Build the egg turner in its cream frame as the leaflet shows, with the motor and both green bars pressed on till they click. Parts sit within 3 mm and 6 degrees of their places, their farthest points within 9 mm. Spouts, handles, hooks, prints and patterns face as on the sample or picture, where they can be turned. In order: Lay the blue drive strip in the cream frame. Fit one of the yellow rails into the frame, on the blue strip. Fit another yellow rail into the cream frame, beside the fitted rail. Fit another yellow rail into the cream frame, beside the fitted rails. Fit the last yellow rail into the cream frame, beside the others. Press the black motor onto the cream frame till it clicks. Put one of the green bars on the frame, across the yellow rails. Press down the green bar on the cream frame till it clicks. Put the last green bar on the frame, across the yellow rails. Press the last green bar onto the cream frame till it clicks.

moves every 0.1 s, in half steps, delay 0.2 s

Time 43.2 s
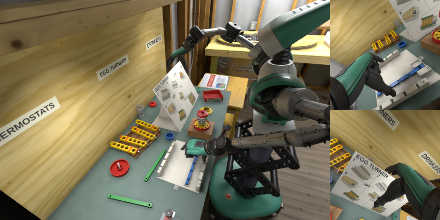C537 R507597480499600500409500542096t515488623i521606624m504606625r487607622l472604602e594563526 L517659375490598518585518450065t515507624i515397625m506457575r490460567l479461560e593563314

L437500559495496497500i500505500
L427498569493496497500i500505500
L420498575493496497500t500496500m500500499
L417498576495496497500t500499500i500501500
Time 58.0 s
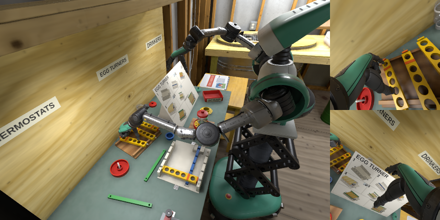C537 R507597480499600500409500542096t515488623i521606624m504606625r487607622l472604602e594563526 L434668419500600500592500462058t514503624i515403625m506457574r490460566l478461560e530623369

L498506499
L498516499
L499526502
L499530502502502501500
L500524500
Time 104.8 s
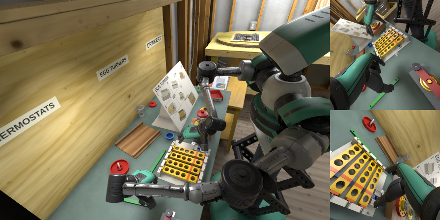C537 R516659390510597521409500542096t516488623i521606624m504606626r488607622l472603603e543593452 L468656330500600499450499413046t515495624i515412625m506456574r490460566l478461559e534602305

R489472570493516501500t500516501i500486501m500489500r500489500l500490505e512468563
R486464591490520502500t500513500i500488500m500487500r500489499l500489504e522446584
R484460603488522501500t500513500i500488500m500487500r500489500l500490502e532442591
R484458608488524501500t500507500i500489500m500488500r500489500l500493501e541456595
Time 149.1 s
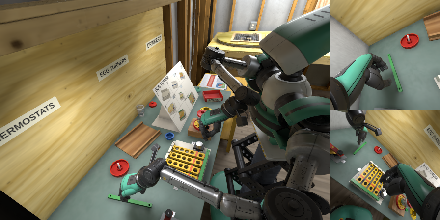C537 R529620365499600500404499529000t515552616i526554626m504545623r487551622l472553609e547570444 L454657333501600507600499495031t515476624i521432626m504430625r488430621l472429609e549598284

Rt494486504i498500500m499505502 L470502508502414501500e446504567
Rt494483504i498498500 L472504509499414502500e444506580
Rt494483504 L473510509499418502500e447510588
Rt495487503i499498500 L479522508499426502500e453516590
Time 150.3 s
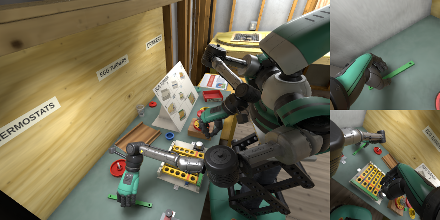C537 R529619365499600500404499529000t513539620i522545624m504548624r487551622l472553609e548569444 L441674336490599503527500596028t515475624i521432626m504432625r488431621l472429609e528608323

Rt502498501i502499500m499499500
Rt501490503i499504502m499501501
Rt500492502
Rt501494502
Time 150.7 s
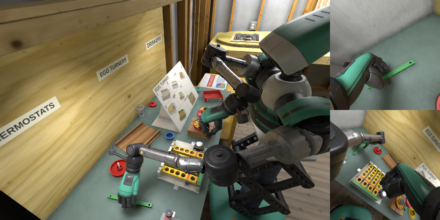C537 R529619365499600500404499529000t513541619i523546624m504548625r487551622l472553609e548569444 L442675336490599503525499597028t515475624i521432626m504432625r488431621l472429609e528609323

Rt501505499i500497499m500499499
Rt503517495i499491496m501496498
Rt504524490i498487493m501494496 L500500500
Rt503519492i498490494 L500502500
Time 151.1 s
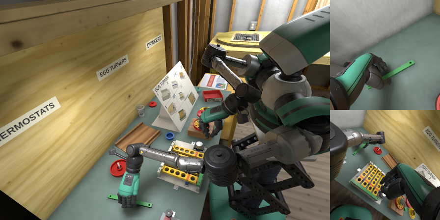C537 R529619365499600500404499529000t513535622i522548625m504549625r487551622l472553609e548569444 L442675336490599503525499597028t515475624i521432626m504432625r488431621l472429609e528609323

Rt502509497i499494497m500498499 L500506500500498500500
Rt501499500i501498499m500499500 L498508499
Rt500491502i500502501m500502501 L498508499499498502500
Rt500491502i500502501 L498510499
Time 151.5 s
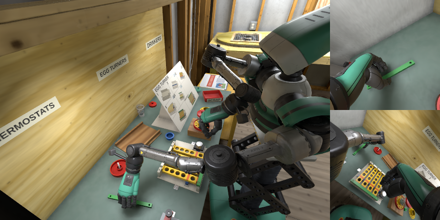C537 R529619365499600500404499529000t513543620i522547624m504548624r487551622l472553609e548569444 L441676336490599503525499597028t515475624i521432626m504432625r488431621l472429609e528609324

Rt500494502 L500512500
Rt501504499i499497499m500498499 L500512500
Rt503517495i499490496m500495498 L500510500
Rt504524490i498486493m501493496 L500510500
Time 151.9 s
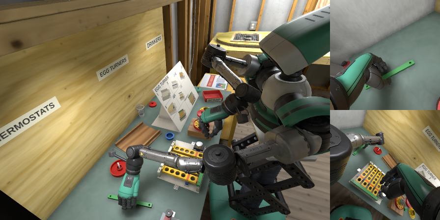C537 R529619365499600500404499529001t513534622i522550625m504549625r487551622l472553609e548569444 L441678336490599503524500597028t515475624i521432626m504432625r488431621l472429609e528610325

Rt503519492i498489494m501495497 L500510500
Rt502508497i499494497m500498499 L500510500
Rt502499500i502497499m499500500 L500510500
Rt501491502i503501501m499502501 L500510500
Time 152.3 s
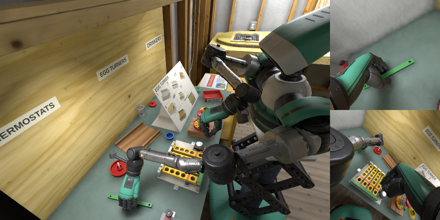C537 R529619365499600500404499529000t513542620i519548624m505547624r487551622l472553609e548569444 L441680336490599503524500597028t515475624i521432626m504432625r488431621l472429609e528611326

Ri501502501m500502501 L502498501
L501498503
Rt500498501i500501500 Lm500499501
Ri500499500
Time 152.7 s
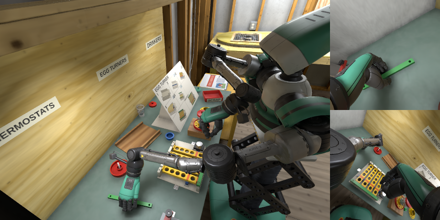C537 R529619365499600500404499529000t514535621i522549625m504549625r487551622l472553609e548569444 L441681336490599502524500597028t515475624i521432626m504432625r488431621l472429609e528612327

Rt501501501 Lm500499500
hold
Rt502510498i499494498m500498499 Lt500495500i500506500m500505500r500504500l500505500
Rt502520493i498489495m501495497 Lm500505500r500505500
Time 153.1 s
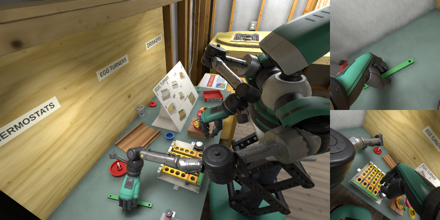C537 R529619365499600500404499529001t514533623i522550626m504549625r487551622l472553609e548569444 L441681336490599503524500597028t515475624i521432626m504432625r488431621l472429609e528612327

Rt503525490i498486493m501493496 Lt500495500i500506500m500505500l500505500
Rt502515494i498491495m500496498 Lt500497499i500502499m500500499r500504500l501503500
Rt502505498i500495498m500499500 Lt500496499i500503499m500501500
Rt501496501i502499500m500501501 Lt500496499m500501500
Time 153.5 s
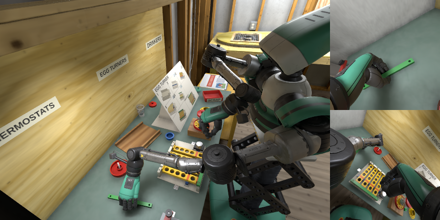C537 R529619365499600500404499529000t514541621i521548625m505547624r487551622l472553609e548569444 L441681336490599503524500597018t515470625i521437626m504436625r488435621l472434609e528612327

Rt501493502i501501501m500502501 L500498500i500502500r500505500l500506500
Rt500494501
Rt500499500i500499499m500501500 Lr500504500
Rt501512496i499493497m500497498 Li500502499r500501500
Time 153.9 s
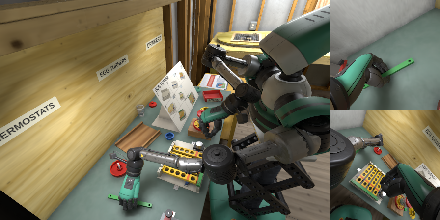C537 R529619365499600500404499529000t515538622i521549625m504548625r487551622l472553609e548569444 L441681336490599503524500597014t515467624i521439625m504437625r488439622l473437609e528612327

Rt503523491i499488494m501494497 Lt500497499m500501500
hold
Rt502511496i499496498m500498499 Li500502500
R500496500t501501499i498503501m499500500 L502496501
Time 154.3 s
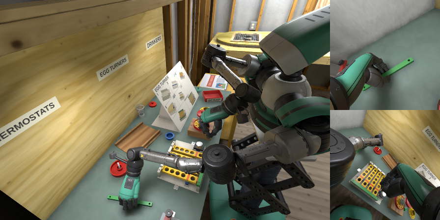C537 R529619365499600500404499529000t514539622i522545624m504547624r487551622l472553609e548569444 L441681336490599503524500597014t515467624i521440625m504438625r488441622l473441609e528612327

R500490500t501494501i499505502m499502501e504488500 L502492501
R500478500e512472499 L500482500
R502462501e518458504 L500464500
R502448501t501507498i499496498m500498499e525448503 L502444501
